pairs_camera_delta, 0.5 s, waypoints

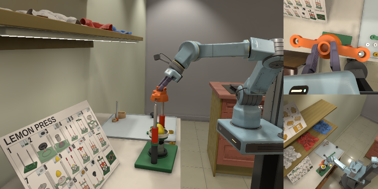R 77 -34 949, -66 75 9, -9 -20 97, 26. Base. Camera 495, 1 -98 -22

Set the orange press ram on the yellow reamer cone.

position x=+0 y=+12 z=+3 rotation rx=-0.1 ry=+0.0 rz=+0.1 grip=-10
